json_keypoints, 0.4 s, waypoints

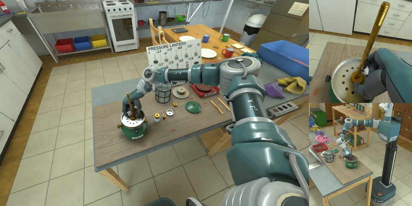R 510 -50 121, -39 13 -91, 31 95 1, 16, tips 12 25 123, 16 67 125, 7 45 63, -10 43 56, -22 42 51. Base. Head -20 48. Camera 129 -31 623, 63 -23 -74, -34 -94 0
{"arm": {"points": [556.2, -65.5, 230.6, 504.0, -66.6, 121.1, 515.1, -32.5, 121.3], "thumb": [12.4, 24.9, 123.3], "index": [15.9, 66.7, 124.8], "middle": [6.7, 44.6, 62.6], "ring": [-10.2, 43.0, 56.0], "little": [-22.2, 42.2, 50.7]}, "base": [0.0, 0.0, 0.000], "head": [-0.348, 0.836]}

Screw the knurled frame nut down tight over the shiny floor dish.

{"arm": {"points": [554.8, -53.0, 228.4, 503.4, -76.2, 119.0, 507.7, -21.4, 119.2], "thumb": [17.4, 9.5, 124.2], "index": [15.4, 78.5, 124.8], "middle": [6.7, 43.9, 68.9], "ring": [-10.2, 42.4, 60.2], "little": [-21.2, 39.6, 55.3]}, "base": [0.2, -0.1, 0.000]}
